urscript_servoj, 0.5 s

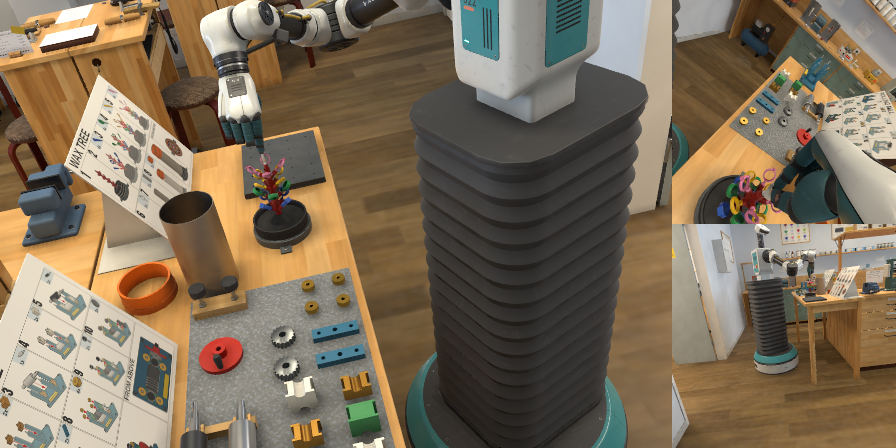R joints 12 60 126 90 -84 -28, 385 -282 1062, 0 0 -100, 41 91 0, 0, tips 15 39 124, 16 53 126, 6 43 74, -10 40 66, -21 39 59. Torso joints 413. Base. Camera 746 743 1657, -34 -72 -60, -83 53 -16
servoj([0.2035, 1.0459, 2.1998, 1.5626, -1.4728, -0.4859])
rq_move(255)
set_thumb([0.015, 0.039, 0.124])
set_index([0.016, 0.053, 0.126])
set_middle([0.006, 0.043, 0.074])
set_ring([-0.010, 0.040, 0.066])
set_little([-0.021, 0.039, 0.059])
set_torso([0.413])
set_base([0.000, 0.000, 0.0000])

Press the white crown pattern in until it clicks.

servoj([0.1758, 1.0260, 2.1878, 1.5372, -1.4621, -0.5117])
set_thumb([0.016, 0.053, 0.120])
set_index([0.019, 0.039, 0.120])
set_middle([0.006, 0.043, 0.071])
set_ring([-0.010, 0.040, 0.063])
set_little([-0.021, 0.039, 0.057])
set_base([0.000, 0.000, 0.0001])
